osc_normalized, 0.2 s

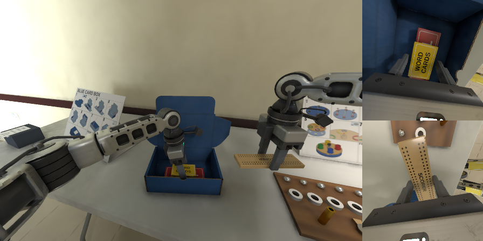R 432 -257 150, 0 0 -100, -100 1 0, 50. L 504 -13 43, -2 -24 -97, -100 6 1, 71. Base. Camera 132 -1 412, 91 -1 -42, -1 -100 0

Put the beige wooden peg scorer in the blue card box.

[0.050, 0.170, -0.078, 0.000, 0.000, -0.007, 0.14, -0.001, 0.005, 0.226, 0.000, 0.000, 0.000, -0.28, 0.000, 0.000, 0.000]
